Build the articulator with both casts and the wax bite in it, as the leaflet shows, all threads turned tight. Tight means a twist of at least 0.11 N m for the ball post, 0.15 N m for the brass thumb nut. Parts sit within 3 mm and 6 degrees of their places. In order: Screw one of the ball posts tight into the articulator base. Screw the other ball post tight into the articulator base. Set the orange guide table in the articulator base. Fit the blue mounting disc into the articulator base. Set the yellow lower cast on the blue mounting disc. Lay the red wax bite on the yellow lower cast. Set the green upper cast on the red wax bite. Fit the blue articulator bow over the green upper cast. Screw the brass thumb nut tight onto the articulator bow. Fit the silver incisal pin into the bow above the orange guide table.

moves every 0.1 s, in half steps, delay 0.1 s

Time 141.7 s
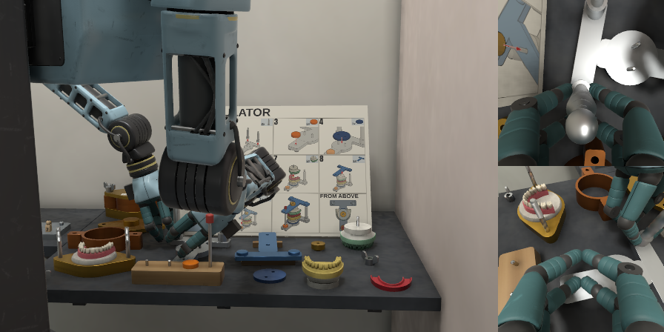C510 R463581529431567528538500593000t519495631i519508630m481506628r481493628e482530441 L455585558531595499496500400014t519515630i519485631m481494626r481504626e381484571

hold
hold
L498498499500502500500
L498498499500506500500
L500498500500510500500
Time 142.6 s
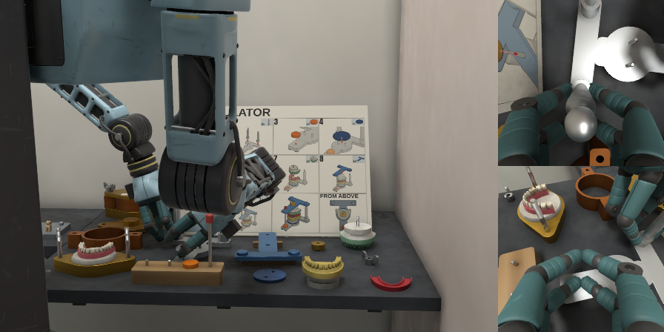C510 R463581529431567528538500593000t519495631i519508630m481506628r481493628e482530441 L455585558530595497489500401014t520515630i519485631m481494626r481504626e381483572

Lt499479490i501533481
Li501533481
Li501533481
Li502533481
Li502533481
Lt499489496i501518493m500511495r500490495
Lt501500500i500500499m500501500r500501500
Lt500502500i500498500m500498500r500502500
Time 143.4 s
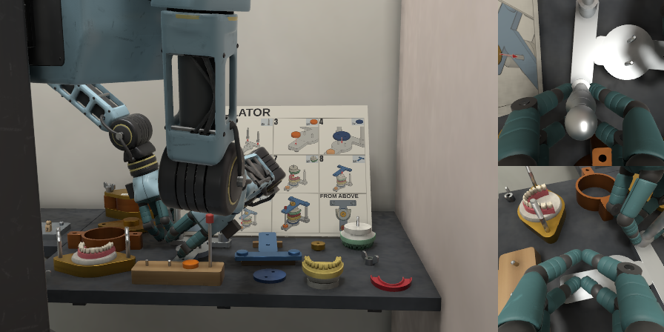C510 R463581529431567528538500593000t519495631i519508631m481506628r481493628e482530441 L455585558530595496487500401014t519515630i519484631m481494627r481505626e381483572

Lt500504500i500496500m500496500r500504500
Ri500497498 Lt499507500i500493500m500490501r500510501
Lt499508500i500493500m500488503r500513503
Lt499505500i500495500m500488503r500513503
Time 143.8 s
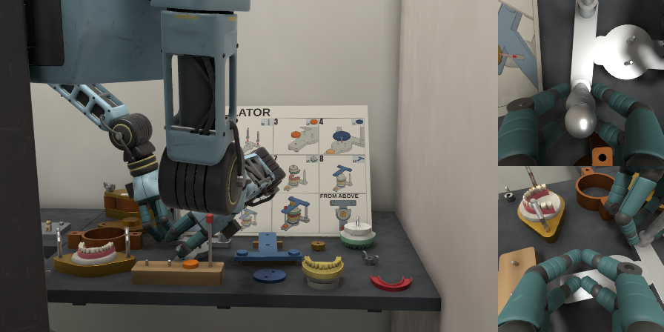C510 R463581529431567528538500593000t519495631i519508630m481506628r481493628e482530441 L455585558530595496486500401025t519521631i519479631m481488628r481511627e381482572

Li500498500m500491502r500510503
Lm500494501
Lm500496501
Lm500498501r500502501
